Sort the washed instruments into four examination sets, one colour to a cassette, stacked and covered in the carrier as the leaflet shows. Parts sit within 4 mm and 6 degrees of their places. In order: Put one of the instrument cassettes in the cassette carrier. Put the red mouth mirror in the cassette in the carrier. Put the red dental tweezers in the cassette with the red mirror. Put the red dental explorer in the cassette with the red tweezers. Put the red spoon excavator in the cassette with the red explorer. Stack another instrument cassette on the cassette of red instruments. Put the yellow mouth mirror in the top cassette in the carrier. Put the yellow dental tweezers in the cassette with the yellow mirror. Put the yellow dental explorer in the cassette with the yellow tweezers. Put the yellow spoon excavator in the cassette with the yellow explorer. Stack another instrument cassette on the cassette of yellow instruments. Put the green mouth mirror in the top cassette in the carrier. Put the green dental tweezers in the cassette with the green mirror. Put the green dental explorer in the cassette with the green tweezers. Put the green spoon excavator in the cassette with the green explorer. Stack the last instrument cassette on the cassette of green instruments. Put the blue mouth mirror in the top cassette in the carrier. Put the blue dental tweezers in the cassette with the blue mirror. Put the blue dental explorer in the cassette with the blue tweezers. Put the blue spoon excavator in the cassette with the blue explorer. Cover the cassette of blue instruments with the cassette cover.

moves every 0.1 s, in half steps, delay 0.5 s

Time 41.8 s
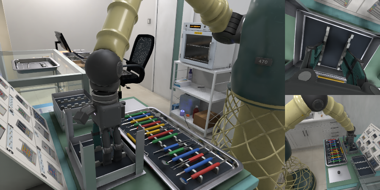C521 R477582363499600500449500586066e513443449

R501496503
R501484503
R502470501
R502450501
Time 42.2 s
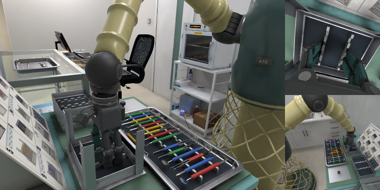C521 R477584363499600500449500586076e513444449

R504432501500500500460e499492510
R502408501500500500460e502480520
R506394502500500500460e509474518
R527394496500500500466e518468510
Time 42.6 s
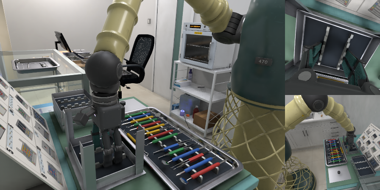C521 R476582363499600500449500586074e513443449

R552410489e526470498
R584448481e533478477
R611484475e537486457
R620498474e539490450
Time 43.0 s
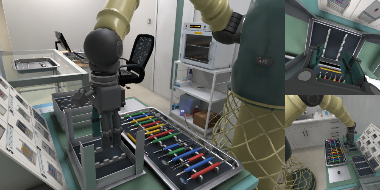C521 R476568363499600499449500586046e515435454

R621500476e540494448
R621500476e542498448
R621504476e541500446
R617516475e538508441
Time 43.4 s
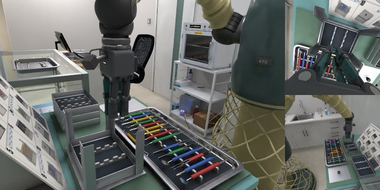C521 R487549361499600499449500586012e523422458

R613534476e536520434
R595564480e526538426
R574586486e512554424
R544590493e495564431
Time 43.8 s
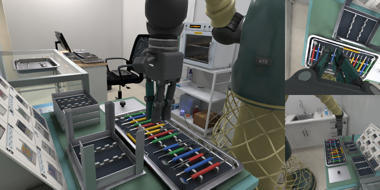C521 R513549355498600499449500586012e536415450

R521580499e484564444
R508558501e481554460
R503534503e479542474
R501516503e480532483
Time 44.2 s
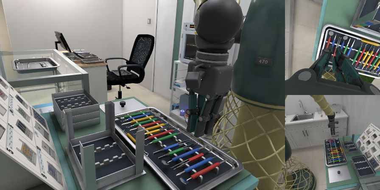C521 R537557350498600500449499586012e548414439

R501508503e481526488
Re482526490
hold
hold
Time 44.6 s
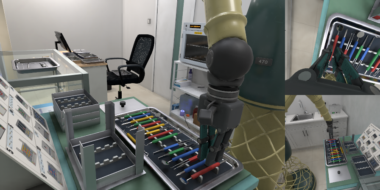C521 R543574348499600500449500586012e549422428

hold
hold
hold
hold
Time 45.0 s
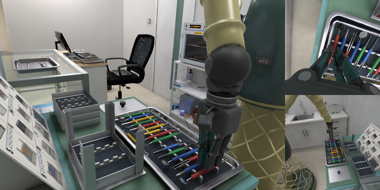C521 R543576348499600499449500586012e549423427

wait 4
R498510499
R494518498
R496524501
R497524501
R499518502
R502512501
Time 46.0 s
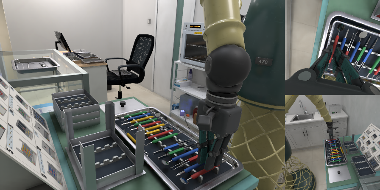C521 R543576348499600499449500586012e549424427

hold
R501502503500502500495
hold
hold
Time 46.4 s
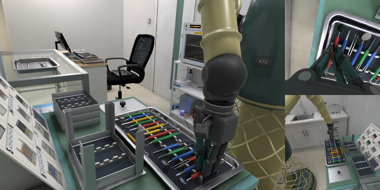C521 R542581348499600499449500586012e548427425

hold
R502498501
R502484501499500502497
R501466503497498501500e479504512
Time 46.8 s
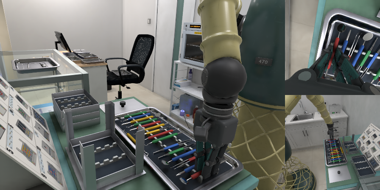C521 R542582348499600500449500586009e548428424

R501442503498486499500
R499420502500474500500
R495398503502460501500
R487384502502448501500
R463388505500440500500e424502572
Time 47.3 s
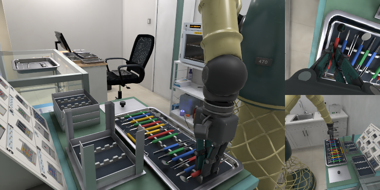C521 R542580348498600499449500586009e549427424

R434406508501436498500
R403436513501436498500
R386462514502438501500
R377482515502442501500
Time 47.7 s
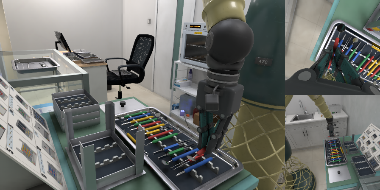C521 R541561348498600499430499572009e546418435

R373496516500446500500e413582529
R371504515500448500500e419588522
R369504516499448502500e431586513
R373502516499448502500e441582508
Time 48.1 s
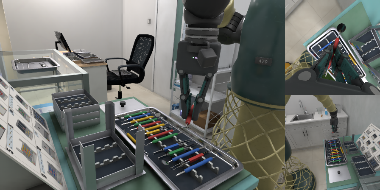C521 R525542350499600499405500532009e531417453

R377504515499450502500e448582500
R386526514499452502500e454588487
R404556511499458502500e460592474
R441594508499476502500e467592464
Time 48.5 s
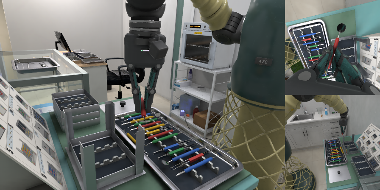C521 R497541353500600499400500491009e514429463

R480616502e479584455
R502616501e486578453
R506600500e489570455
R506570500499500502500e493558464
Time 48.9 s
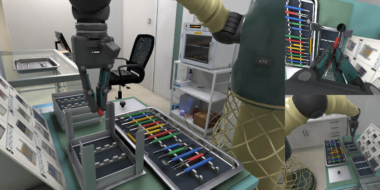C521 R470544356500600499411500455009e503443468

R504542501
R504520501
R504510501
hold
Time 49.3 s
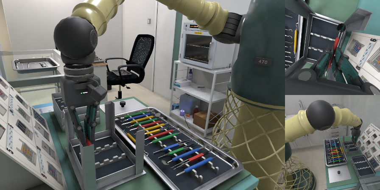C521 R465568356500600499414500449009e498457465

hold
hold
hold
hold
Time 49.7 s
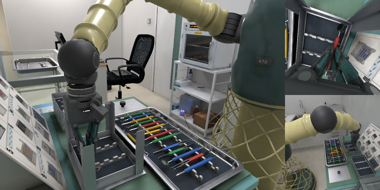C521 R465576356500600499414500449009e497462462

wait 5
R504512501
R506524502501500503500
R504526501
R504518501
hold
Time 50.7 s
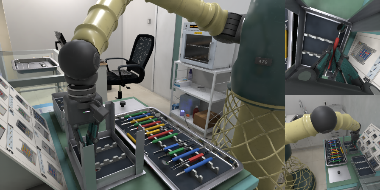C521 R465577356500600499414499449009e497462462

R502502501500498500503
hold
R502498501
R503484503
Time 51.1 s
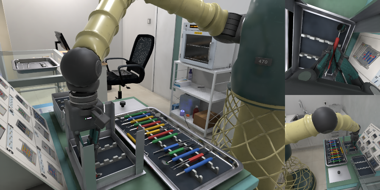C521 R465581356499600500414499449009e497463461

R507468504500504500500
R522458509500514500500e505492497
R544458519500528500504e508478501
R567472532500546500500e515464500
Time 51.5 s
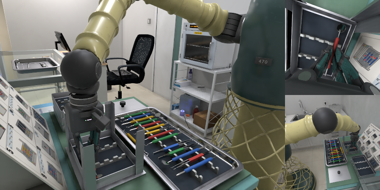C521 R465582356499600500414499448012e497464460

R586488540500558500500e520458496
R595498537500562500500e526460485
R598500529500564500500e531460474
R602500516501566498500
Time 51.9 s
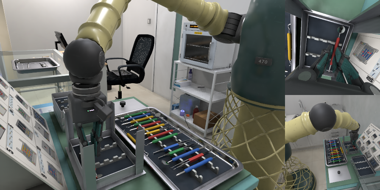C521 R469575357499600500411499455012e498460462

R606500505501564498495
R610502491501564498500
R611500481501564498500e561476423
R613500476501564498500e566480418
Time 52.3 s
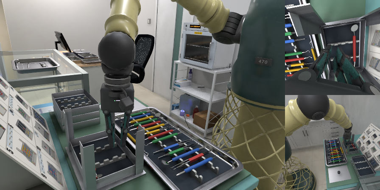C521 R487572365498600499400498497016e503445465

R609500474500562500500e571484418
R596504476500556500500
R578508481500548500500
R547516490499534497500
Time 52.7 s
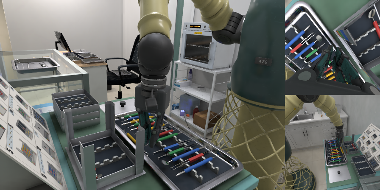C521 R509572365499600499410499545011e516432457

R520522496499518497500
R504518501
R501512503
hold
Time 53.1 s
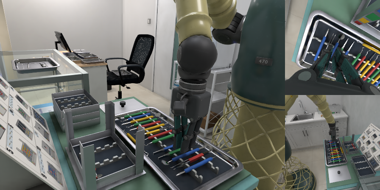C521 R531573360498600500439499579011e535423441

hold
hold
hold
hold
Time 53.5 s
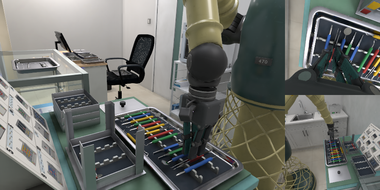C521 R535577358499600499449500586011e541422435

hold
hold
R501514503
R499526502499502502500
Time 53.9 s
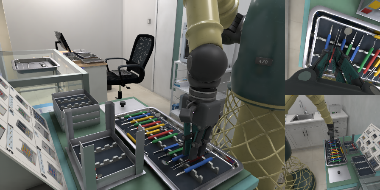C521 R536577358499600499448500586011e541423435

R500526500
R502516501
R503508503
R501504503500500500495
R502502501
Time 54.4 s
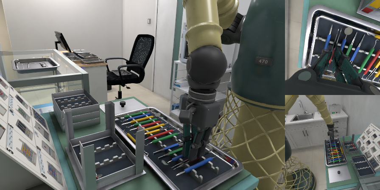C521 R535579359499600499449500586011e541423434

R502500501
hold
R502498501
R502486501e477516505
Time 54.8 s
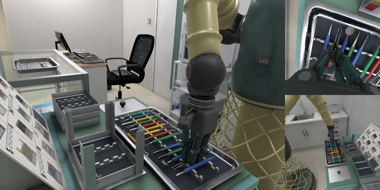C521 R535582358499600499449500586011e541425432

R501468503500496500500
R501446503500486500500
R499428502500472500500
R489416503500456500500
R474410502500444500500e436506568
